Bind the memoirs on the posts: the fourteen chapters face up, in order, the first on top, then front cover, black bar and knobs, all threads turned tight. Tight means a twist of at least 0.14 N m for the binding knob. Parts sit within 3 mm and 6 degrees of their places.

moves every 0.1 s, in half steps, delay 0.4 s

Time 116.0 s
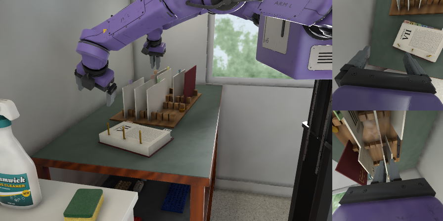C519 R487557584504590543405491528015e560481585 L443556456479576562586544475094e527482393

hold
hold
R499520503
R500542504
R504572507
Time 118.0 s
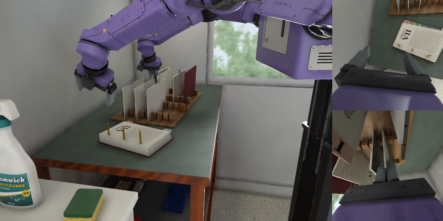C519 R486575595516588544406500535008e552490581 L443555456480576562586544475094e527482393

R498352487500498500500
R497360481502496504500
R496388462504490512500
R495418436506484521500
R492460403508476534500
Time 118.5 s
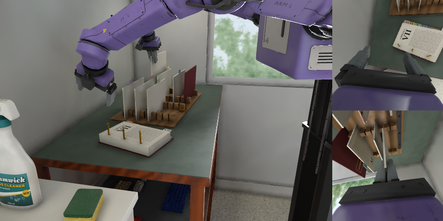C519 R485549594516589544406499535008e556479582 L443555456480576562586544475094e527482393

R489488380509468545500
R488508363508462552500e526522525
R489514356509460554500
R489516353507460555500
R491518352507460555500
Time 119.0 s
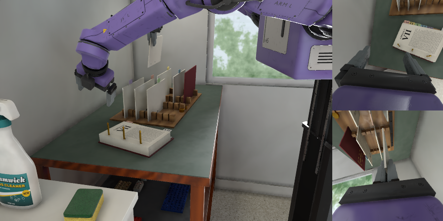C519 R484529581497588548404484524008e563470583 L443555456480576562586544475094e527482393

R493524352504458552500
R496532352498456550500
R498544353492454547500e457524481
R504552355488452544500e451534478
R509564357482452540500e447544475
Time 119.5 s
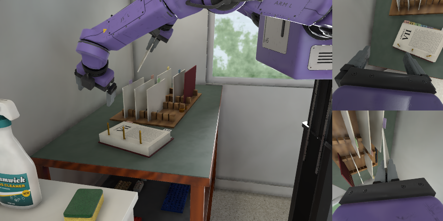C519 R481532550449573545416446494008e565473585 L443555456480576562586544475094e527482393

R514572359478450538500e446556473
R519582359472446534500
R522586361471444532500
R523590363470444530500
R527588366470446530500
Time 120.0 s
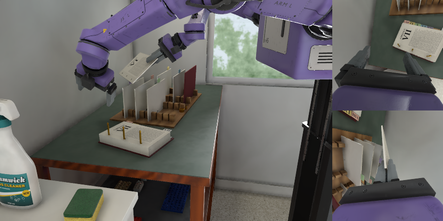C519 R482542518416552517445420475008e555477581 L443555456479576562586544475094e527482393

R527584375473448527500
R526572391476454523500
R521554420484466517500
R516538447488478513500
R509520473495488507500
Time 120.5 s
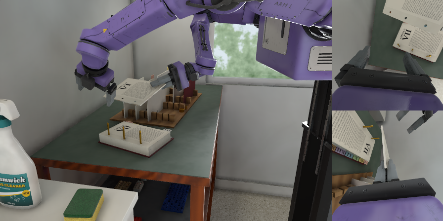C519 R486560488408529472477405478008e544494573 L443555456479576562586544475094e527482393

R504510489
hold
hold
hold
hold
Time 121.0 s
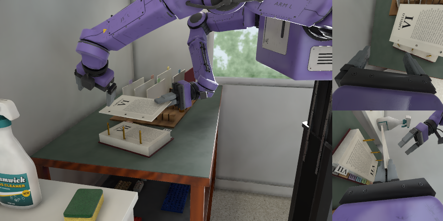C519 R490570474414515451491402485008e538507565 L443555456480576562586544475094e527482393

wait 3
R496516496499504503500
R489532492499508503500
R487546488497510504500e493550468
R490546489499508503500
R495544494
R497542499
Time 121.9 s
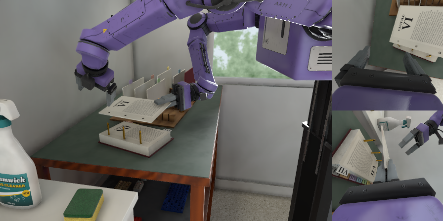C519 R490571473414515452491401485008e538507564 L443555456480576562586544475094e527482393

R500548500
R503558501
R500554500
R500544500
R499524498
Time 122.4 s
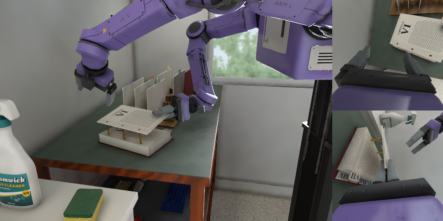C519 R488580472412513455492401486008e537516558 L443555456480576562586544475094e527482393

hold
hold
hold
hold
R500498500500500500510
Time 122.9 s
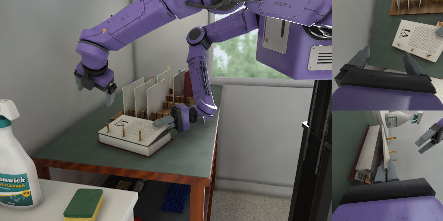C519 R488591472411513455492401486008e537522554 L443556456480576562586544475094e527482393

R500498500500500500507
hold
hold
R509498504
R521496512
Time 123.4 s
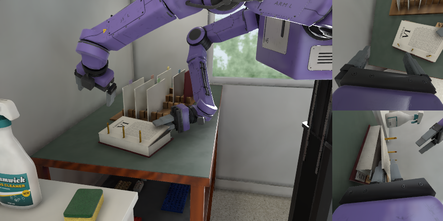C519 R488591472412514455492401486018e537522554 L443555456480576562586544475094e527482393

R538492523500502500500
R551484535503504496500
R546468544506512490500
R523452551510520479500
R491434554514530470500e511438548
R468422556519538462500
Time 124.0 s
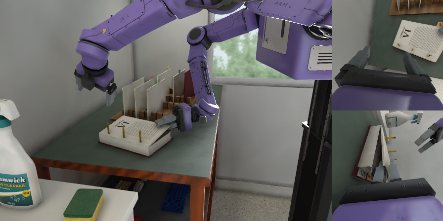C519 R491590473411514456492401486015e538522556 L443556455480576562586544475094e527482393

R455418558521542456500
R451420563522544454500
R450426565521544452500
R449432568518542451500
R448438571515542450500
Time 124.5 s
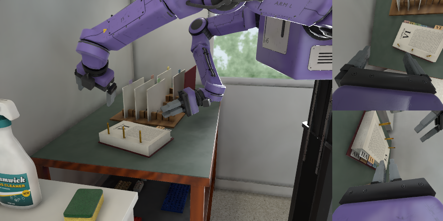C519 R494580484409531472473406481015e540511566 L443555456480576562586544475094e527482393

R447444573513542449500
R446448576512544447500e497456490
R448452575509542446500
R448458575509542446500
R448466575509542446500
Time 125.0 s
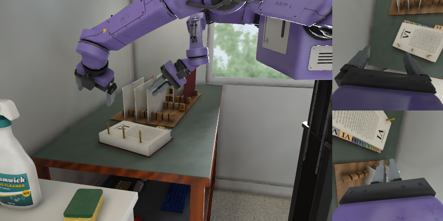C519 R483564499423564507436425483015e541493569 L443555456480576562586544475094e527482393

R447482573511542445500
R445496574509540446500
R444512571509538451500
R446522567509534455500
R451526558508528462500
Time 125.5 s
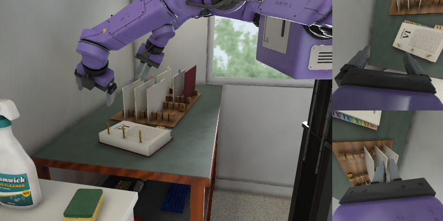C519 R471554516460586532410457503015e539484565 L443555456479576562586544475094e527482393

R461524544505522470500
R475518530504516480500
R486508516
hold
hold
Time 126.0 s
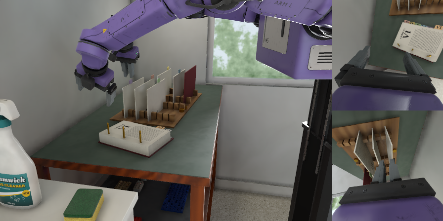C519 R459556531505590543404492528015e529488544 L443555456479576562586544475094e527482393

hold
hold
R502520504
R503544505
R504574509
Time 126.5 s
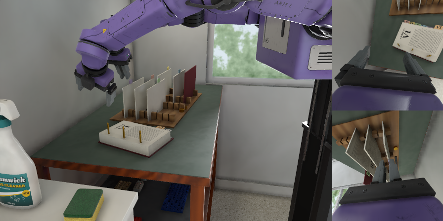C519 R456558535516588544406500535015e527494532 L443555456480576562586544475094e527482393

R503588510
R502580508
R501558506
R502530504
R501512502500500500485
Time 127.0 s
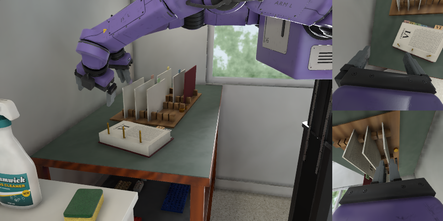C519 R456565536516588544406499535015e527498533 L443555455480576562586544475094e527482393

hold
R500500500
hold
R499496498
R499480498
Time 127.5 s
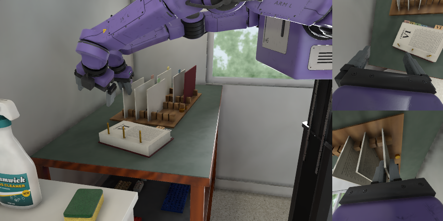C519 R457577537516588544406500535014e527506530 L443555456480576562586544475094e527482393

R498456496
R500416496
R499384494
R499360494
R500352491
R499352489500498500500
